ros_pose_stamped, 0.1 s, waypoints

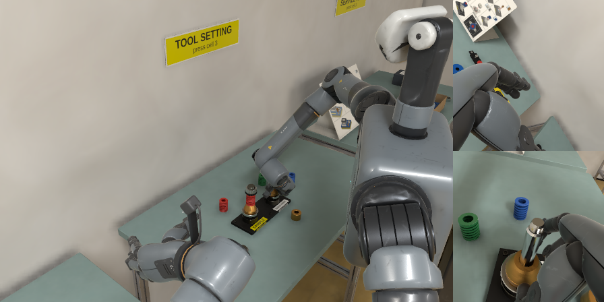R 377 -487 902, 37 -20 -91, -59 -81 -6, 24, tips 17 18 108, 26 73 109, 6 45 64, -14 43 56. L 444 259 1309, 32 -90 -30, -80 -43 43, 96, tips 17 13 122, 29 -106 123, 6 -107 125, -18 -107 121. Base. Camera 166 764 1807, 26 -83 -50, -95 -31 1
right_pose: {position: {x: 0.3770, y: -0.4872, z: 0.9024}, orientation: {x: 0.927, y: -0.308, z: 0.212, w: 0.038}}
right_gripper: {position: 0.0242}
right_thumb: {thumb_x: 0.0170, thumb_y: 0.0182, thumb_z: 0.1084}
right_index: {index_x: 0.0263, index_y: 0.0727, index_z: 0.1092}
right_middle: {middle_x: 0.0056, middle_y: 0.0451, middle_z: 0.0635}
right_ring: {ring_x: -0.0136, ring_y: 0.0432, ring_z: 0.0564}
left_pose: {position: {x: 0.4436, y: 0.2588, z: 1.3086}, orientation: {x: 0.748, y: -0.302, z: 0.392, w: 0.442}}
left_gripper: {position: 0.0960}
left_thumb: {thumb_x: 0.0168, thumb_y: 0.0126, thumb_z: 0.1220}
left_index: {index_x: 0.0291, index_y: -0.1060, index_z: 0.1235}
left_middle: {middle_x: 0.0056, middle_y: -0.1069, middle_z: 0.1246}
left_ring: {ring_x: -0.0180, ring_y: -0.1070, ring_z: 0.1210}
base: {forward: 0.0000, left: 0.0000, turn_left: 0.000}

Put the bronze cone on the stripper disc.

right_pose: {position: {x: 0.3764, y: -0.4866, z: 0.9022}, orientation: {x: 0.927, y: -0.308, z: 0.211, w: 0.038}}
right_gripper: {position: 0.0246}
right_thumb: {thumb_x: 0.0172, thumb_y: 0.0171, thumb_z: 0.1084}
right_index: {index_x: 0.0263, index_y: 0.0737, index_z: 0.1092}
right_middle: {middle_x: 0.0056, middle_y: 0.0451, middle_z: 0.0634}
right_ring: {ring_x: -0.0135, ring_y: 0.0433, ring_z: 0.0564}
left_pose: {position: {x: 0.4439, y: 0.2592, z: 1.3088}, orientation: {x: 0.748, y: -0.302, z: 0.392, w: 0.442}}
base: {forward: 0.0009, left: 0.0000, turn_left: 0.000}
